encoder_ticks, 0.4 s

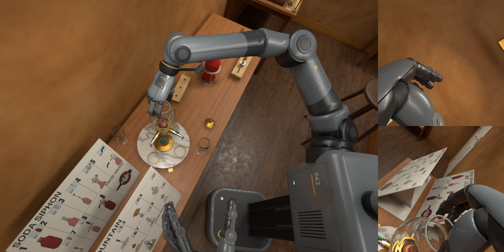R joints -68 141 70 75 148 -64 -55, 604 -290 383, 0 0 -100, 43 90 0, 58, tips 17 9 124, 27 84 125, 6 84 125, -13 40 66. L joints 31 49 7 130 -114 49 -77, 476 55 617, 20 -98 7, -98 -20 -2, 96, tips 17 13 122, 29 -106 123, 6 -107 125, -18 -107 121. Torso joints 727. Base. Camera 537 85 1012, -5 -44 -90, -99 -10 10
1279,3655,2850,2898,3735,1323,1421,58,17,9,124,27,84,125,6,84,125,-13,40,66,2400,2605,2125,3526,753,2610,1176,96,17,13,122,29,-106,123,6,-107,125,-18,-107,121,727,0,0,2048

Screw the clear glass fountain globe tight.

1291,3645,2838,2921,3723,1348,1458,50,17,13,124,27,80,125,6,79,125,-13,40,66,2400,2605,2125,3528,752,2611,1178,96,17,13,122,29,-106,124,6,-107,125,-18,-107,121,727,0,0,2048
